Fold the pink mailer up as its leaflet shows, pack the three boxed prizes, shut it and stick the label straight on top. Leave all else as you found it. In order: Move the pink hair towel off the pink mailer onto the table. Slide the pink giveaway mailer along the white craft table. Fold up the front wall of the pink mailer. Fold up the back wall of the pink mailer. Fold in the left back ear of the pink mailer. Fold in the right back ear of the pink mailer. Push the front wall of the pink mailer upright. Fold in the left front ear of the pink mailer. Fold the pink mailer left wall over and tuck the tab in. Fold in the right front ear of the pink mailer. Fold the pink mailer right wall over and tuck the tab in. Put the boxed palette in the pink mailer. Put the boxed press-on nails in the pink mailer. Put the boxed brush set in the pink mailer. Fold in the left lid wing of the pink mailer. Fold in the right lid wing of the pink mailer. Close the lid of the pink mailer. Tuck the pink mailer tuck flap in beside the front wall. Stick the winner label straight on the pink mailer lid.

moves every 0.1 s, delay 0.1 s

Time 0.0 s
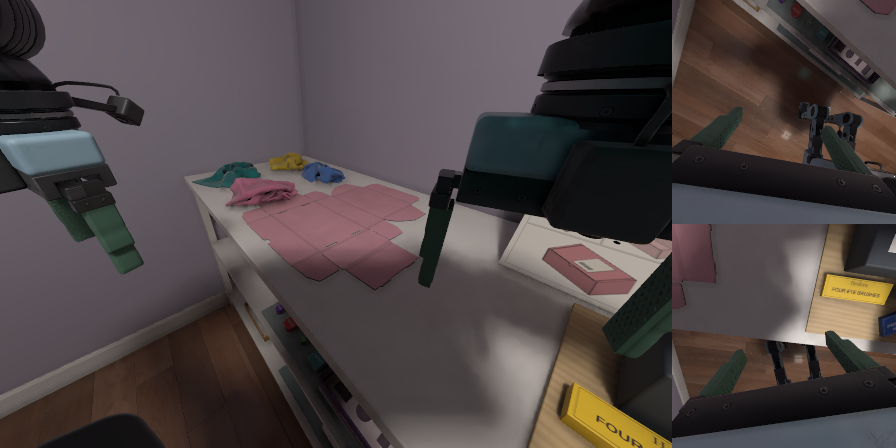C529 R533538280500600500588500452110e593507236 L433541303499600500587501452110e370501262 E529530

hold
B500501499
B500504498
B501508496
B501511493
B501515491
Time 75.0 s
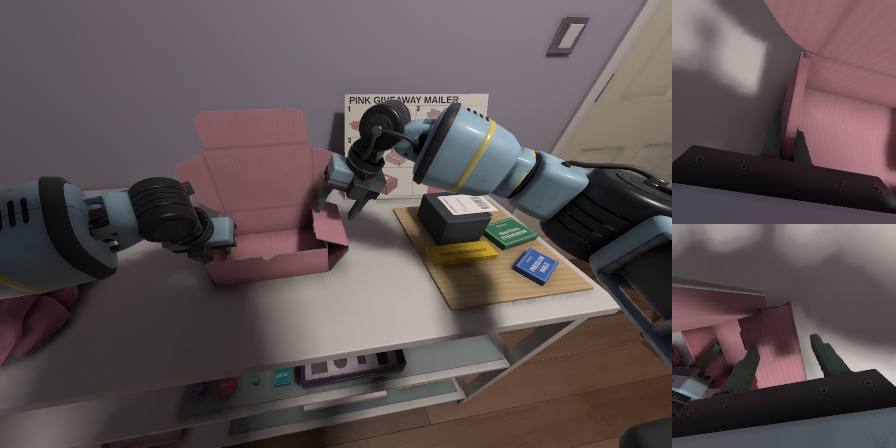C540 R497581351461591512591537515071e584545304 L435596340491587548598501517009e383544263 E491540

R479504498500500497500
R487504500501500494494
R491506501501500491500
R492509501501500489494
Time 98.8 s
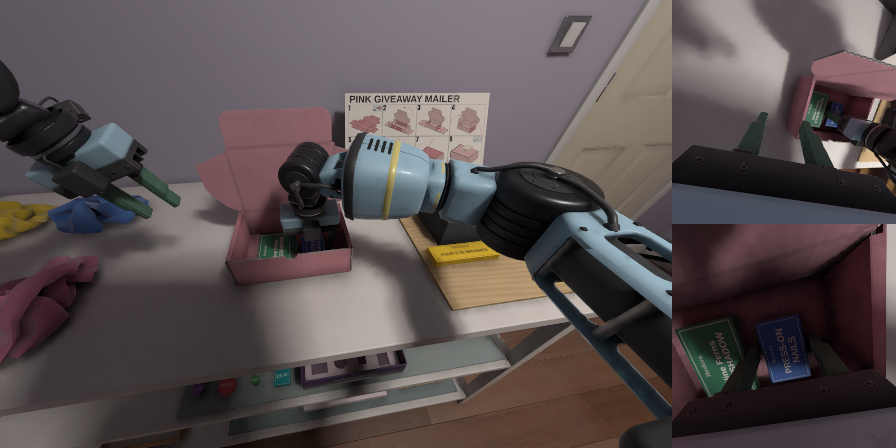C540 R486598340498599514599500516069e560543306 L426558328525592529594469518045e374532249 E491540

R503447494
R509448494500502500500
R526461497499511501500
R544475499497521503500e538486497
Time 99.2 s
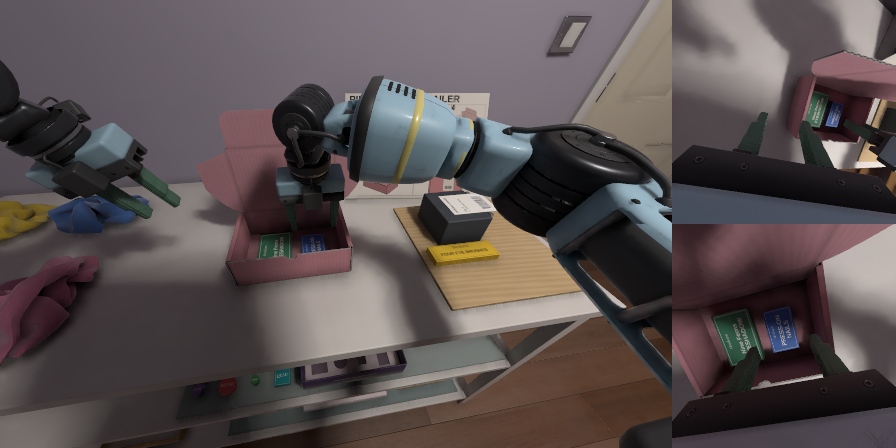C540 R490576338498599514599500513069e563533305 L426558328525592529594469518045e374532250 E491540

R554489500496531504500
R557497500496538504497
R557501499495540503500
R556500497495541503500
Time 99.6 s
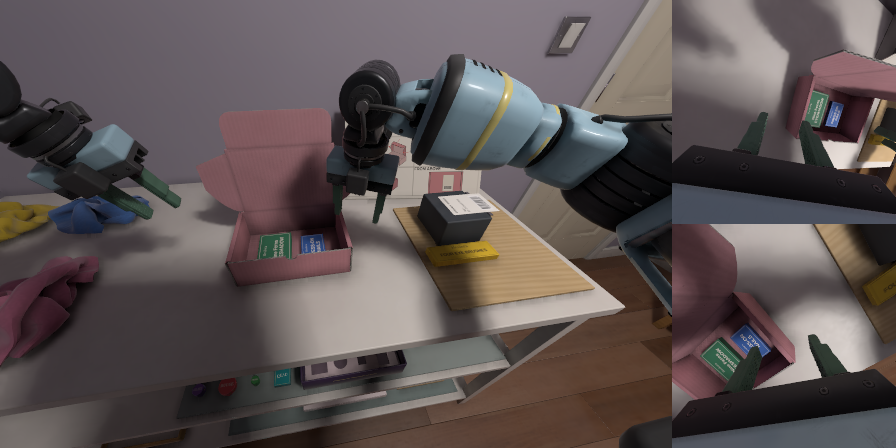C540 R513572338498599510593505464066e582531303 L426559328525592529594469518045e374532250 E491540

R557500495495542502500
R557500493495541501500
R557503493496541501500e542501479
R554506494496540500500
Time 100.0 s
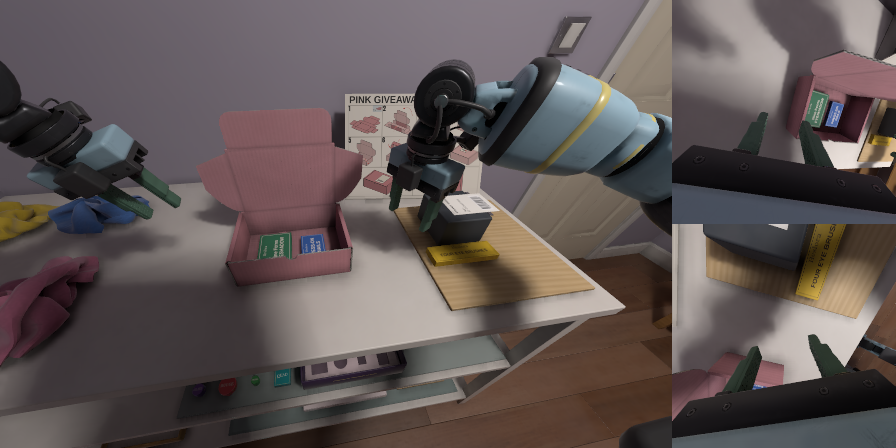C540 R539572336499600504553503416066e602533296 L426559328525592529594469518045e374532250 E491540

R544510495497530500500
R533512496498519500500
R518509498499509500500
R505503499
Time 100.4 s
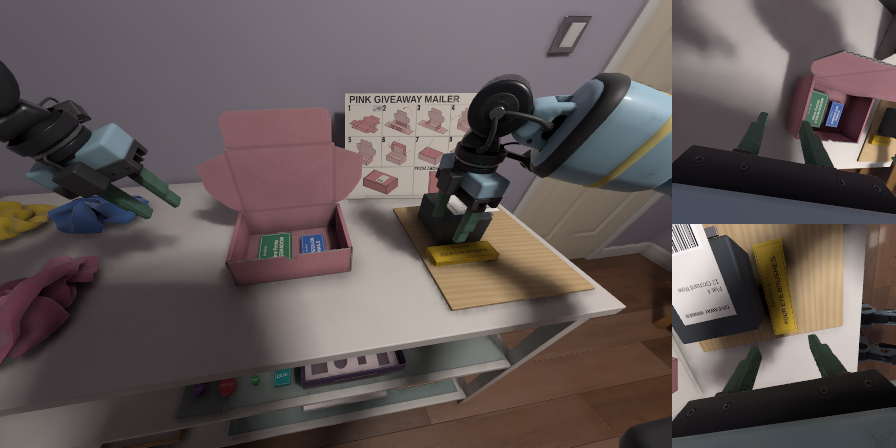C540 R556576334500600500518500402066e617535288 L426558328525592529594469518045e374532250 E491540

hold
hold
hold
hold
R501525501500501500500
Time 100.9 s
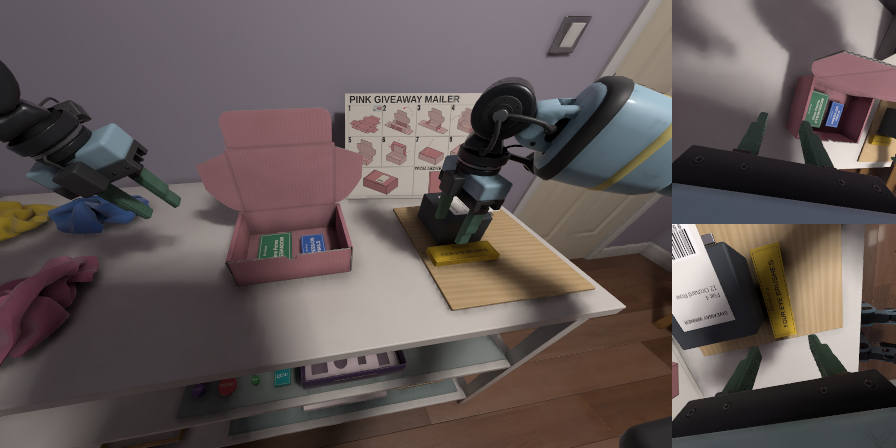C540 R557577334500600500516500401066e618535287 L426558328525592529594469518045e374532250 E491540

R501549502500502499497
R502551501
R501539500500501500500e502511499
R500521500500501501497e503505498
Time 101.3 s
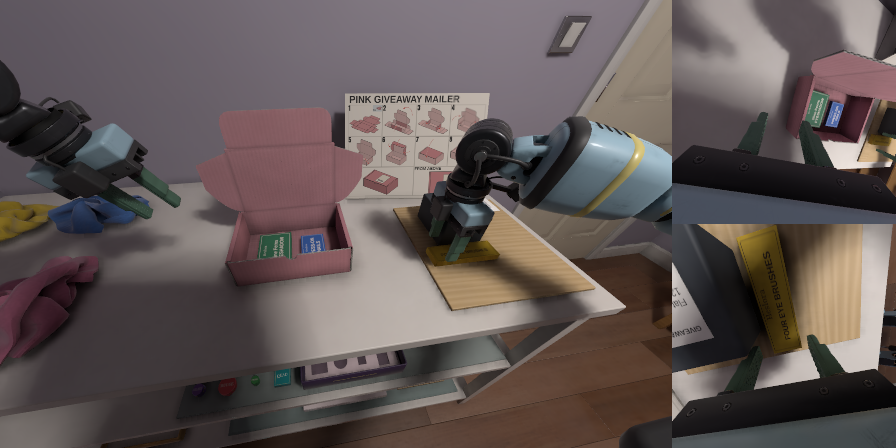C540 R557592334501600500514499401063e618542287 L426558328525592529594470518045e374532249 E491540

R500507500
R500501500500500500497
hold
R500500500500500500497
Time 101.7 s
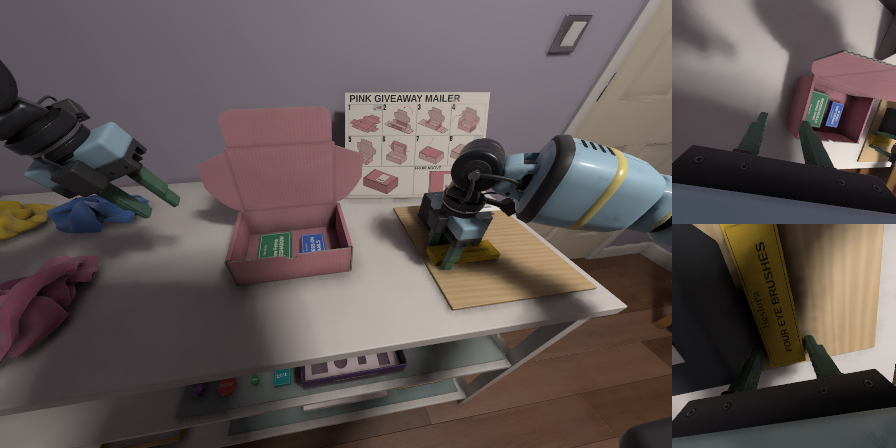C540 R557597334500600500513500401057e619543287 L426558328525592529594469518045e374532249 E491540

hold
R500500500500500500497
hold
R500500500500500500497
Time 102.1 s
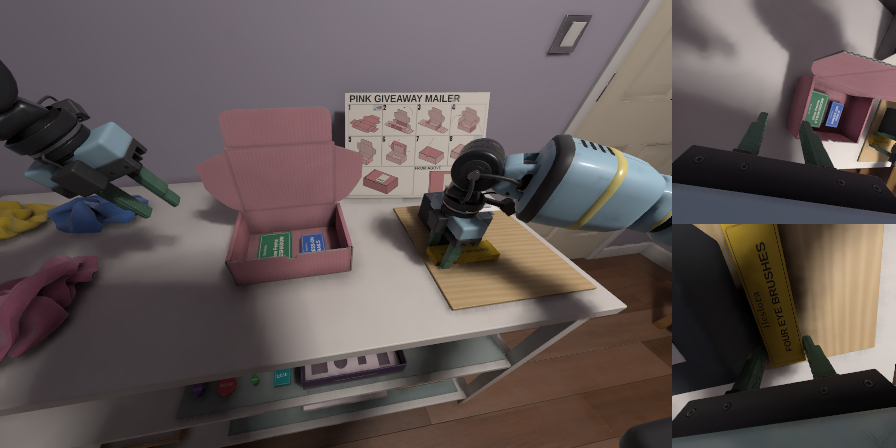C540 R557598334500600500513500401051e619543287 L426558328525592529594469518045e374532249 E491540

hold
R500500500500500500497
hold
R500500500500500500497
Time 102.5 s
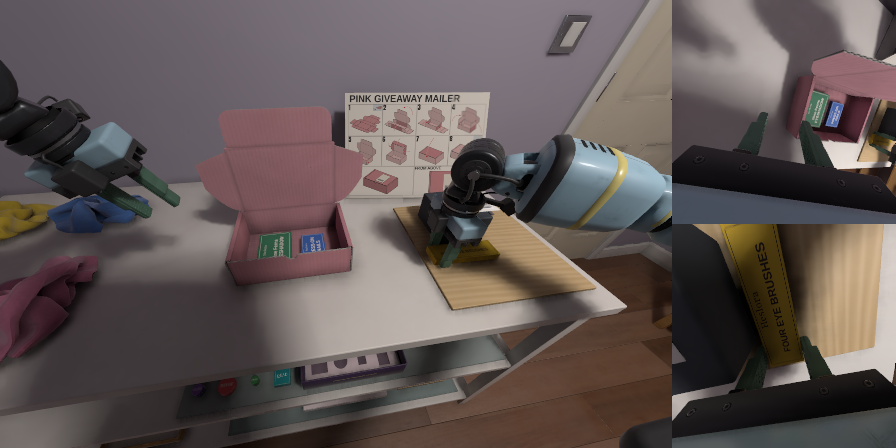C540 R557597334500600500513500401045e619543287 L426558328525592529594469518045e374532250 E491540

hold
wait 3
R499487497
R498473494
R495461493
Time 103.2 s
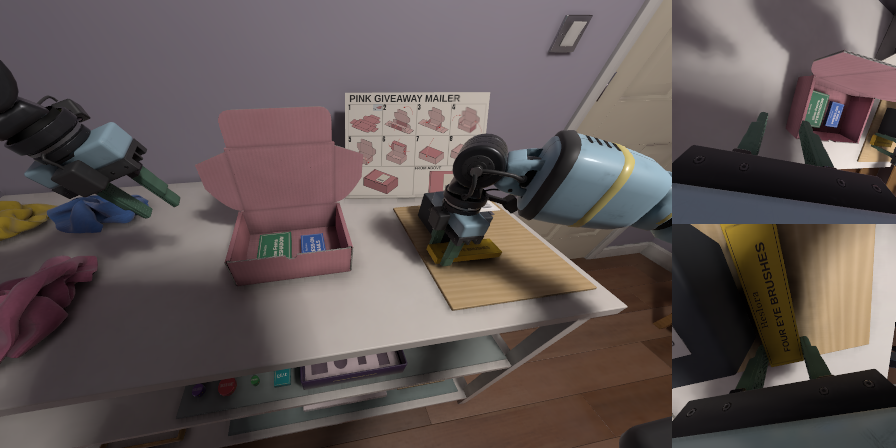C540 R557594334500600500513500401044e619542287 L426558328525592529594470518045e374532249 E491540

R491456493
R489458494
R490465496
R494480498
